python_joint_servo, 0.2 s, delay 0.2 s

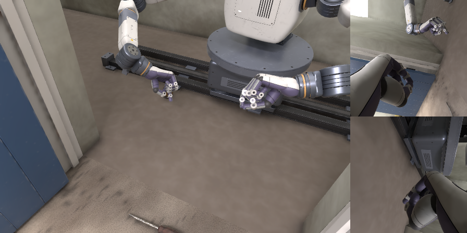R joints 69 50 -93 91 -50 71 20, 454 -137 162, 20 66 -72, -98 20 -9, 0, tips 21 44 80, 17 48 125, 6 44 74, -10 41 67, -22 39 60. L joints 42 72 -52 119 -59 26 89, 512 173 317, 64 -36 -68, 10 91 -39, 0, tips 15 -46 116, 18 -53 120, 6 -35 76, -10 -43 56, -22 -42 51. Torso joints 12. Base. Camera 1036 341 746, -59 -46 -67, -62 78 1
right.servo_j([1.206, 0.870, -1.622, 1.593, -0.881, 1.232, 0.348])
right.gripper.move(0.000)
right.move_thumb(0.021, 0.044, 0.080)
right.move_index(0.017, 0.048, 0.125)
right.move_middle(0.006, 0.044, 0.074)
right.move_ring(-0.010, 0.041, 0.067)
right.move_little(-0.022, 0.039, 0.060)
left.servo_j([0.733, 1.250, -0.912, 2.072, -1.028, 0.448, 1.555])
left.gripper.move(0.000)
left.move_thumb(0.015, -0.046, 0.116)
left.move_index(0.018, -0.053, 0.120)
left.move_middle(0.006, -0.035, 0.076)
left.move_ring(-0.010, -0.043, 0.056)
left.move_little(-0.022, -0.042, 0.051)
torso.move(0.012)
base.move(0.000, 0.000, 0.000)

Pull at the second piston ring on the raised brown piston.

right.servo_j([1.107, 1.026, -1.572, 1.718, -1.005, 1.241, 0.907])
right.move_ring(-0.010, 0.041, 0.066)
left.servo_j([0.732, 1.249, -0.912, 2.071, -1.029, 0.447, 1.554])
left.move_thumb(0.019, -0.062, 0.107)
left.move_index(0.021, -0.032, 0.107)
left.move_middle(0.005, -0.034, 0.077)
left.move_ring(-0.010, -0.043, 0.055)
left.move_little(-0.021, -0.042, 0.051)
